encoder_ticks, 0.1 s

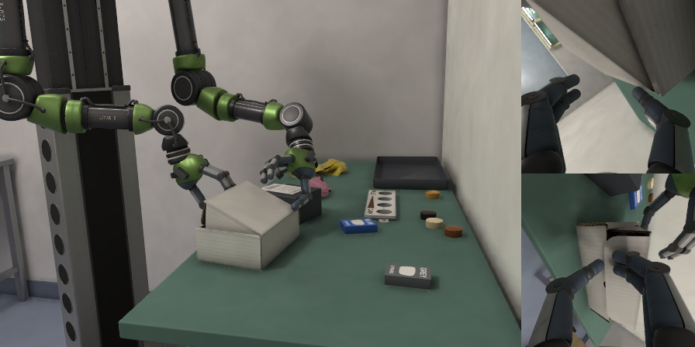R joints -51 -10 95 -6 -72 27, 400 73 89, 73 33 -59, 54 25 81, 11, tips 0 -14 144, 12 14 146, -12 14 146. L joints 12 -1 82 33 -58 -119, 527 133 115, 27 -88 -39, 45 47 -76, 74, tips 0 44 146, 12 -47 147, -12 -48 147. Torso joints 781. Base. Camera 1206 -639 374, -68 70 -20, 72 69 -4
1472,1930,3128,1974,1225,2359,11,0,-14,144,12,14,146,-12,14,146,2184,2037,2979,2424,1384,699,74,0,44,146,12,-47,147,-12,-48,147,781,0,0,2048

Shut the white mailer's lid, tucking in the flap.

1480,1938,3136,1978,1212,2345,14,0,-14,144,12,14,146,-12,23,149,2184,2041,2968,2425,1381,699,87,0,56,145,12,-48,147,-12,-48,147,781,0,0,2048
